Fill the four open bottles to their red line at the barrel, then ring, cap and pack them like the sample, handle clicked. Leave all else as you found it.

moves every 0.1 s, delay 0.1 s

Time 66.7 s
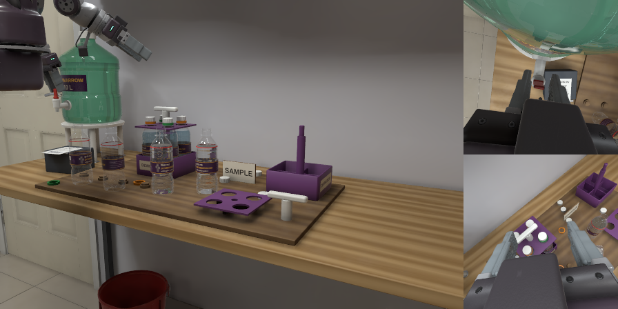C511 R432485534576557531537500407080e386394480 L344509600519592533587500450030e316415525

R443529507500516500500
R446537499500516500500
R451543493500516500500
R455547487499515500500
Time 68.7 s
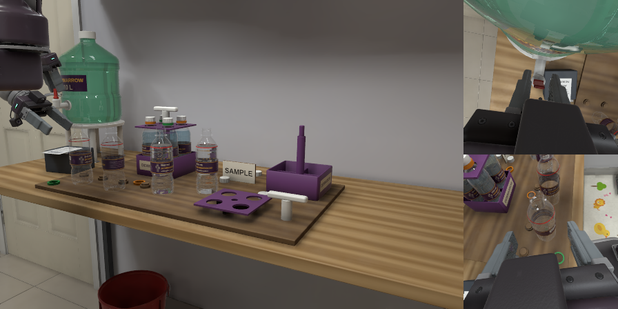C511 R376535524580557480476500403080e348443504 L344509600519592533587500450030e316415525

hold
R510509495
R521517492500500500497
R523518492
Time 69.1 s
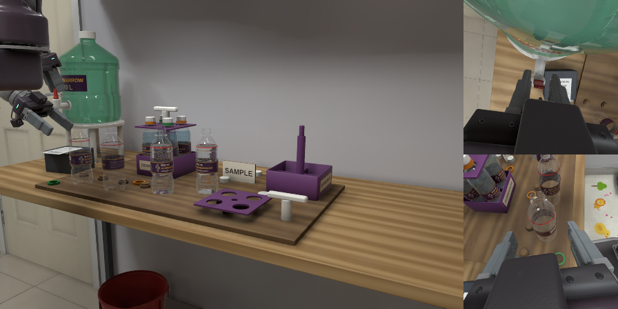C511 R380538523580557480476500403080e350445506 L344509600519592533587500450030e316415525

R521517493500500501497
R519516493
R518516493500500500497
R517515494
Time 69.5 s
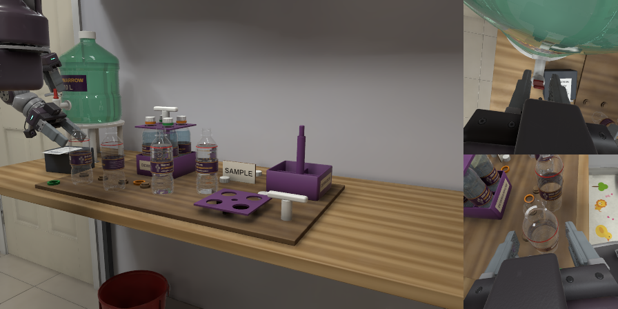C511 R389545520579557480476500403071e355448508 L344509600519592533587500450030e316415525

R515514495500499500497
R509509497
R502504499501500500497
hold
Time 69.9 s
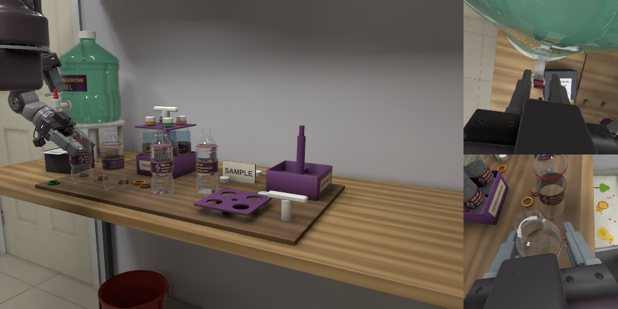C511 R395550519579557480476500403065e357451509 L344509600519592533587500450030e316415525

R499500499500500500497
hold
R499500499500500500497
hold
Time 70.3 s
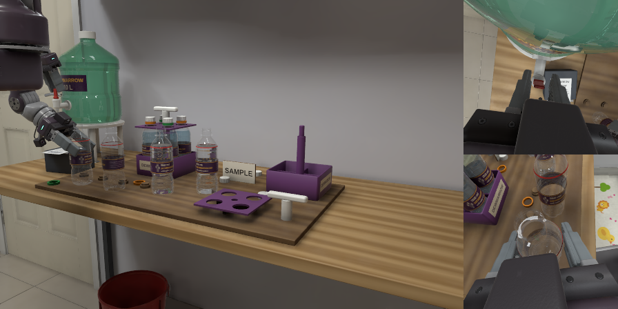C511 R395550519579558480476500403062e357451509 L344509600519592533587500450030e316415525

R499500499500500500497
R499501499500500500497
R499501499500500500497
R498501499500500500497
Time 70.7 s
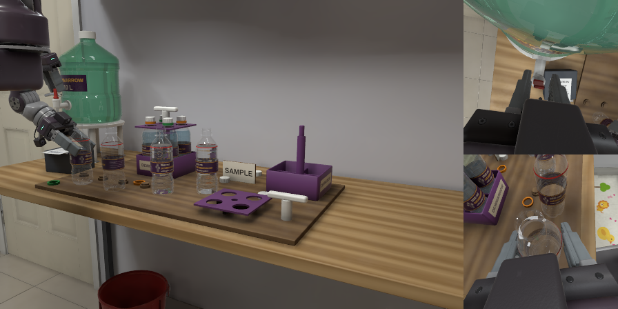C511 R395550519579558480476500403061e357451509 L344509600519592533587500450030e316415525

R498500499500500500497
R498500499500500500497
R499501499500500500497
R499501499500500499497
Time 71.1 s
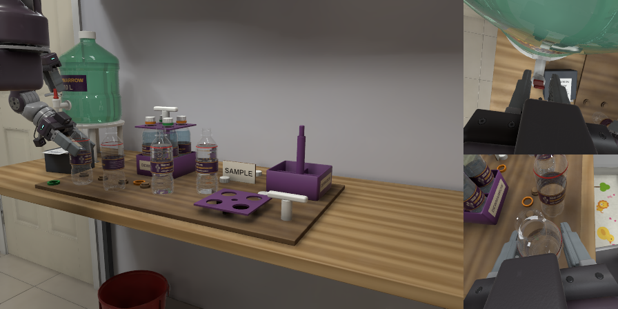C511 R395550519579558480476499403060e357451509 L344509600519592533587500450030e316415525

R499500499501500499497
R497494501501498500497
R495485505501494500497
R490477514501487500497
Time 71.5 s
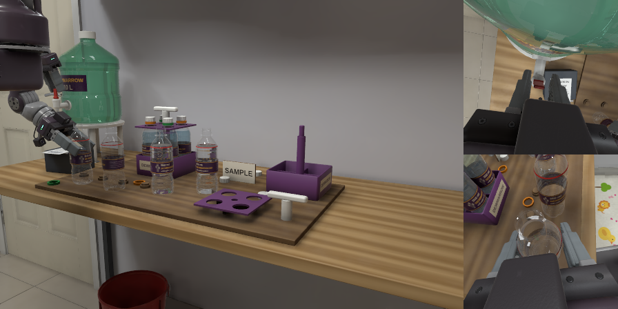C511 R395548519580558483478500402060e356448508 L344509600519592533587500450030e316415525

R483472527502478500497
R475471538503472499497
R468473546503471499497
R464477552503473499497
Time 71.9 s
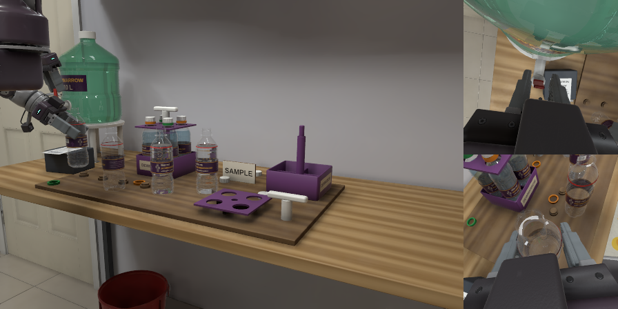C511 R387536533581558512513504401060e351437502 L344509600519592533587500450030e316415525

R461483555503477499497
R458490555503482499497
R456494554503486500497
R453496551502488500497
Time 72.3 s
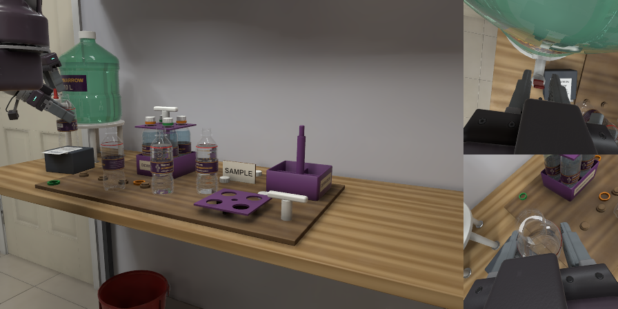C511 R370529557573557539543506410060e347440503 L344509600519592533587500450030e316415525

R449497546502489500497
R446499541502489500497
R443502536502488500497
R448510530503484500497
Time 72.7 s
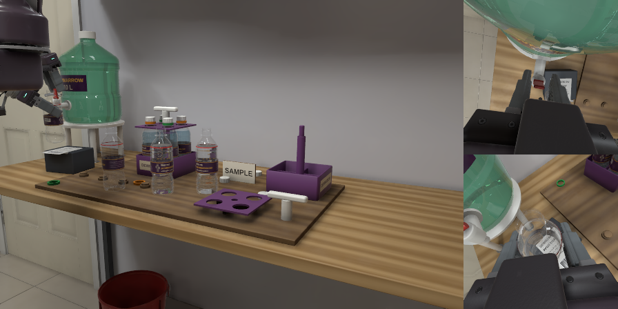C511 R348528577566556550556507418060e341457503 L344509600519592533587500450030e316415525

R462521525504477500497
R477530522504471500497
R489536517504469500497
R499536514503471501497 L499501499500500500485
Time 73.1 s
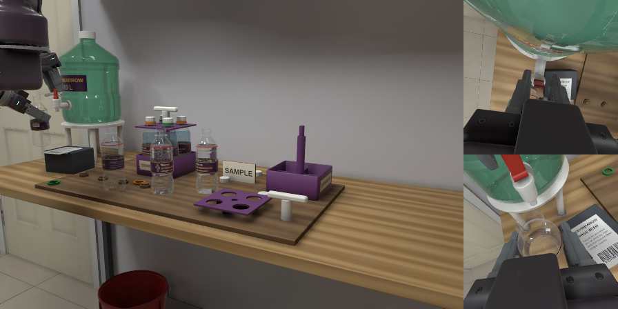C511 R334538589545553572581510442060e342465503 L344509600519592533587500450030e316415525

R506531514502477501500
R510523516500484500500
R512513517500491500500
R513507518500496500500
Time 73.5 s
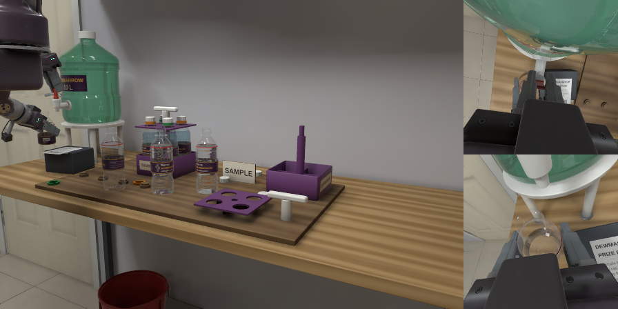C511 R337549596521551583594512469060e349469507 L344509600519592533587500451017e316415525

R514503520
R511501515
R505501506
L498500498500500499497
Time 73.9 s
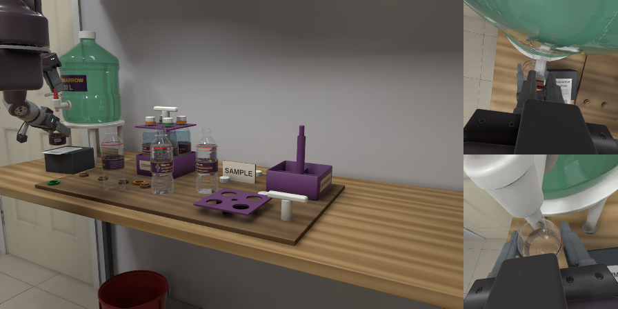C511 R342550603519551584595512471060e353472509 L344509600519592533587500451017e316415525

hold
hold
hold
hold
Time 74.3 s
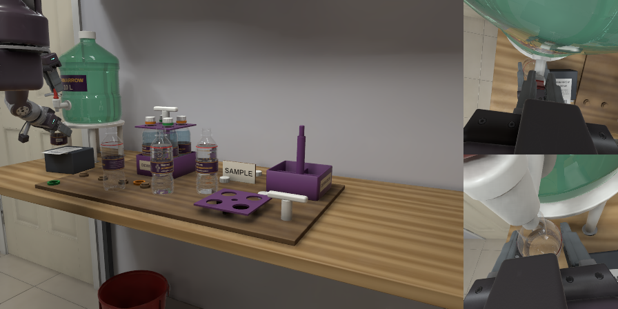C511 R342550603519551584595512471060e353472509 L344509600519592534587500451017e316415525

hold
hold
hold
L498499497
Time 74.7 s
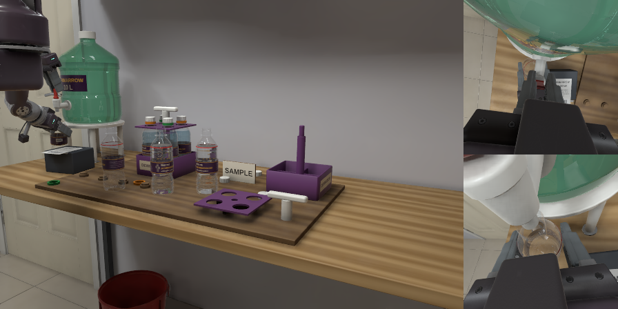C511 R342550603519551584595512471060e353472509 L344509600519592534587500451017e316415525

hold
hold
hold
R498500497500499504500
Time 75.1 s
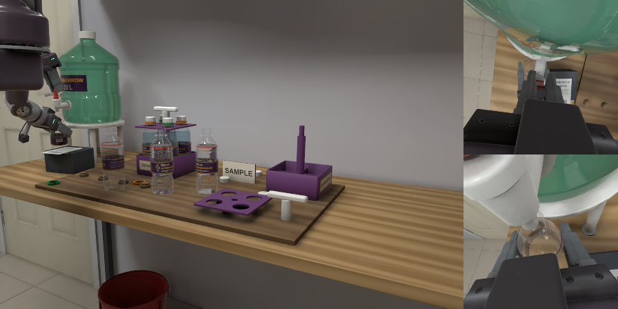C511 R342550604519551584595512471060e353472509 L344509600519592534587500451017e316414525

R496500496499499507500
hold
hold
hold
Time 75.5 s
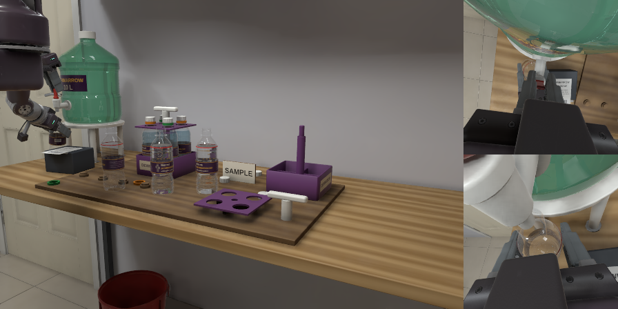C511 R341550603515553583594518472060e354470510 L344509600519592534587500451017e316414525

R499500498
hold
L495501492
L492503487
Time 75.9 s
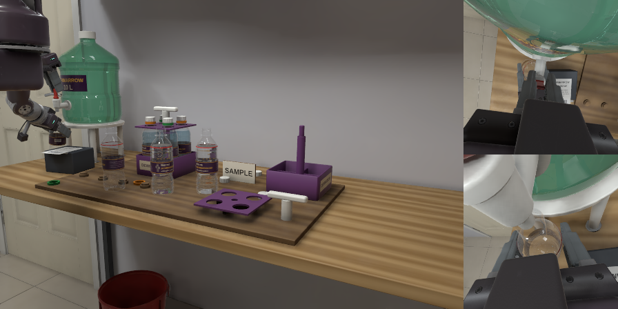C511 R341550603515553583594518472060e354470510 L344509600519592534587500451017e315414524

L491507484
L492511486
L493515488
L495517491
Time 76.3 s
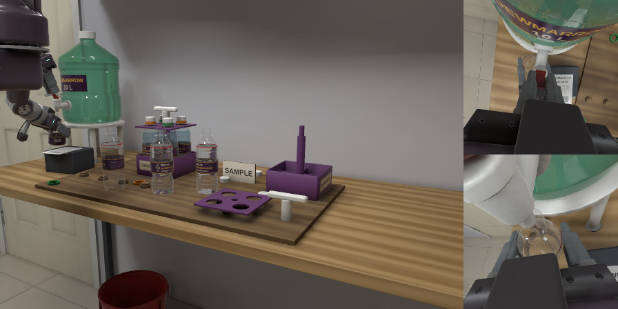C511 R341550603515553583594518472060e354470510 L341512595519592534587500451017e314413523

L497512494
hold
hold
hold
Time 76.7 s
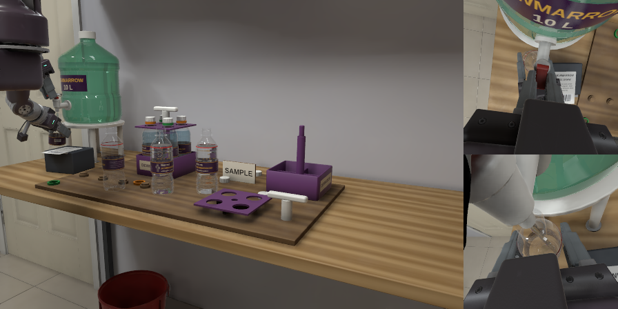C511 R341550603515553583594518472060e354470510 L340515593519592534587500450017e314414523

hold
hold
hold
hold
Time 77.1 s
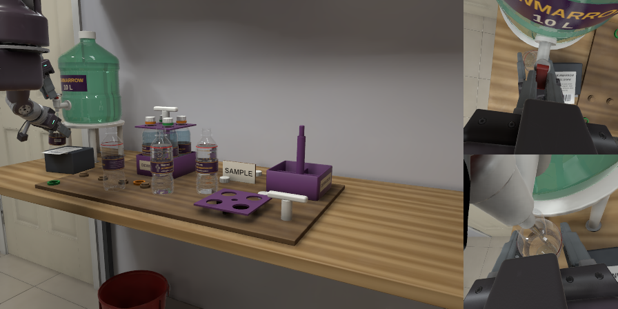C511 R341550603515553583594518472060e354470510 L340515593519592534587500450017e314414524

hold
hold
hold
hold
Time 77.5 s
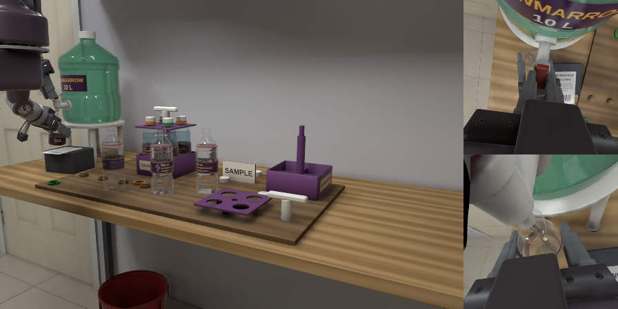C511 R341550603515553583594518472060e354470510 L340515593519592534587500450017e314414524

hold
hold
hold
hold
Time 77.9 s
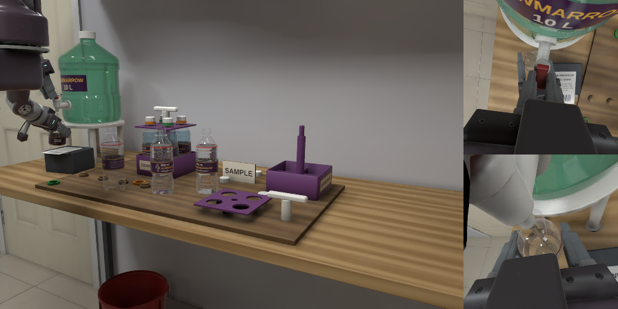C511 R341550603515553583594518472060e354470510 L340515593519592534587500450017e314414524

hold
hold
hold
hold
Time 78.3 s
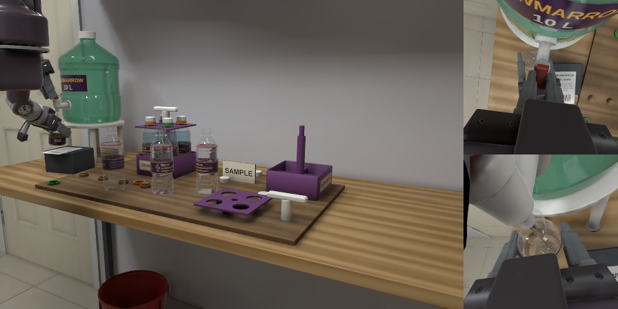C511 R341550603515553583594517472060e354470510 L340515593519592534587500450017e314414524

hold
hold
hold
hold
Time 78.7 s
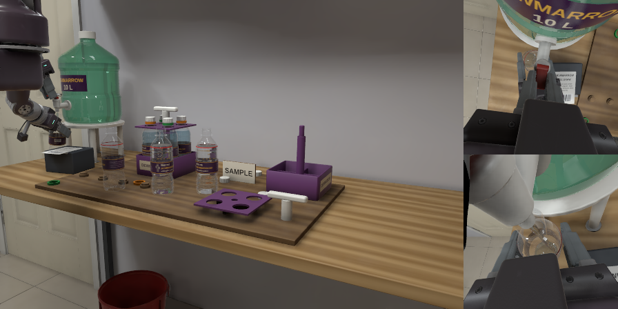C511 R341550603515553583594517472060e354470510 L340515593519592534587500450017e314414524

hold
hold
hold
hold
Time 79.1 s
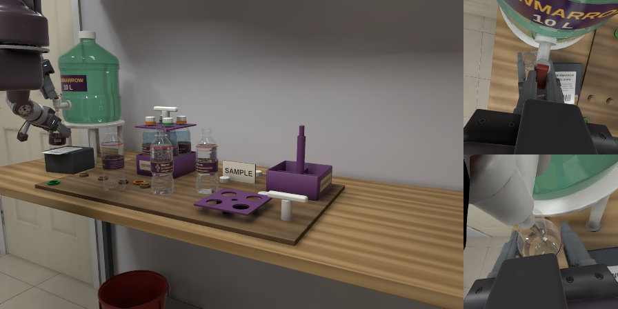C511 R341550603515553583594517472060e354470510 L340515593519592534587500450017e314414524

hold
hold
hold
hold
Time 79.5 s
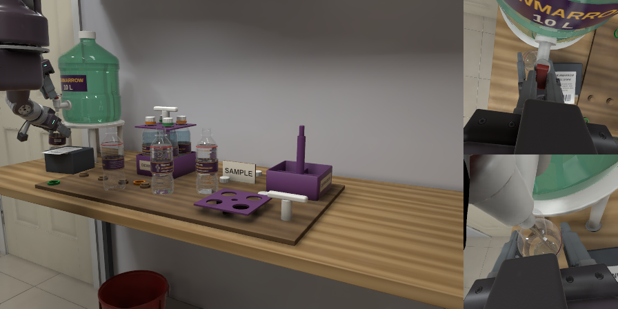C511 R341550603515553583594517472060e354470510 L340515593519592534587500450017e314414524

hold
hold
hold
hold
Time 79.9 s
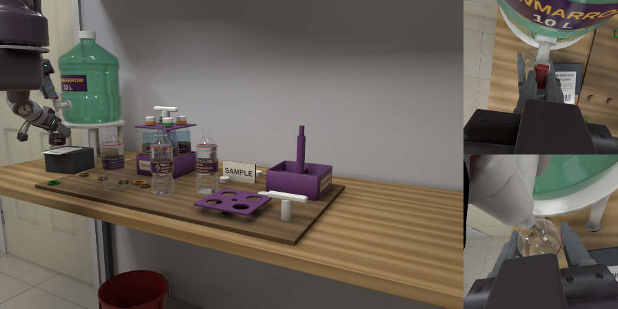C511 R341550603515553583594517472060e354470510 L340515593519592534587500450017e314414524

hold
hold
hold
hold
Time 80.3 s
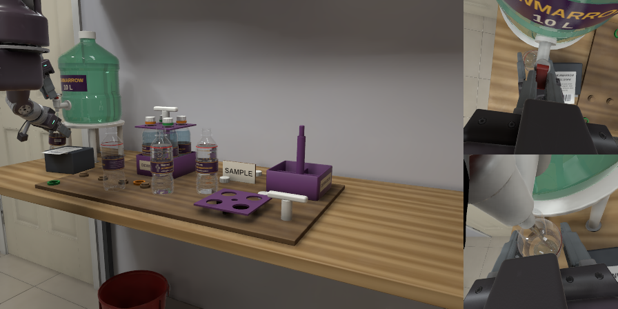C511 R341550603515553583594517472061e354470510 L340515593519592534587500450017e314414524

hold
hold
hold
hold
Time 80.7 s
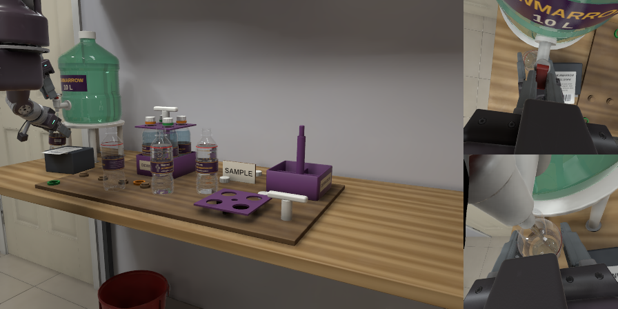C511 R341550603515553583594517472061e354470510 L340515593519592534587500450017e314414524

hold
hold
hold
hold
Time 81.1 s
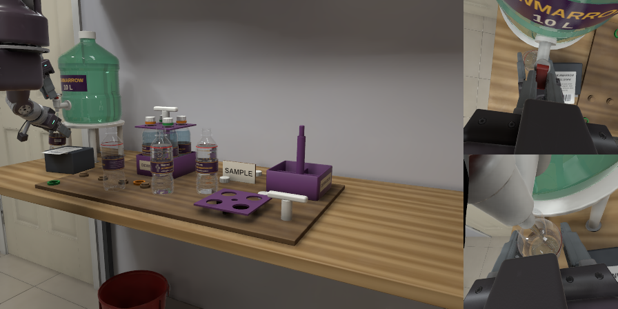C511 R341550603515553583594517472061e354470510 L340515593519592534587500450017e314414524

hold
hold
hold
hold
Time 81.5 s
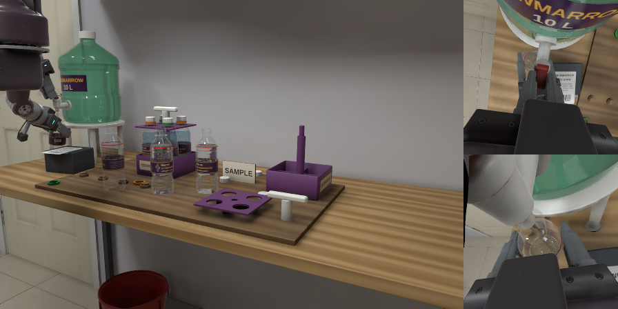C511 R341550603515553583594517472061e354470510 L340515593519592534587500450017e314414524

hold
hold
hold
hold
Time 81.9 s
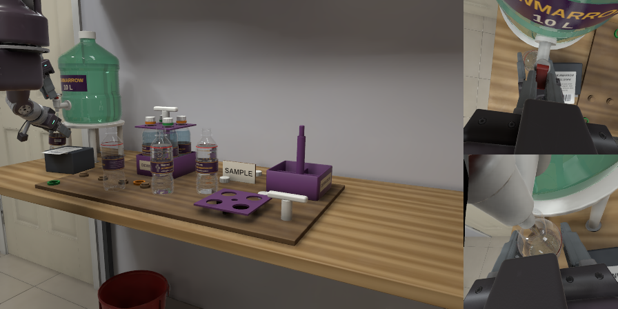C511 R341550603515553583594517472061e354470510 L340515593519592534587500450017e314414524

hold
hold
hold
hold
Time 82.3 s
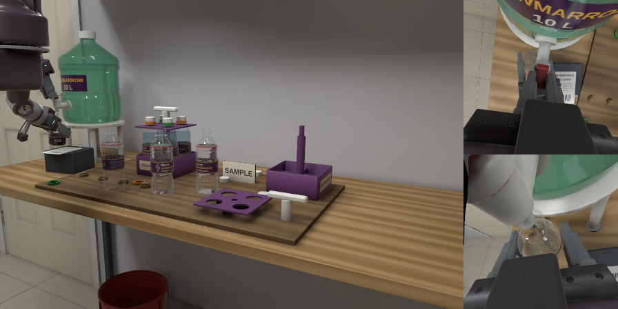C511 R341550603515553583594517472061e354470510 L340515593519592534587500450017e314414524

hold
hold
hold
hold
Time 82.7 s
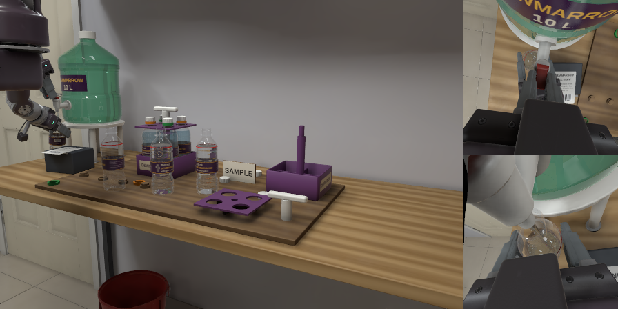C511 R341550603515553583594517472061e354470510 L340515593519592534587500450017e314414524

hold
hold
hold
hold
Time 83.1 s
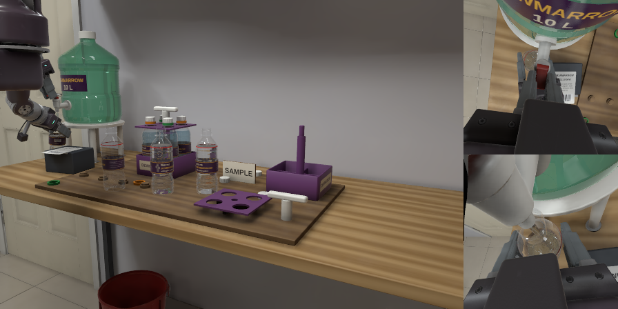C511 R341550603515553583594517472061e354470510 L340515593519592534587500450017e314414524

hold
hold
hold
hold
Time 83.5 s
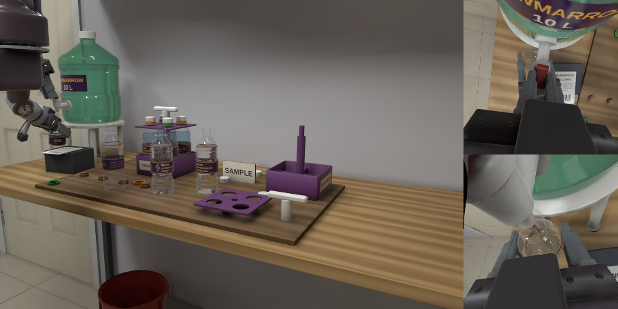C511 R341550603515553583594517472061e354470510 L340515593519592534587500450017e314414524

hold
hold
hold
hold
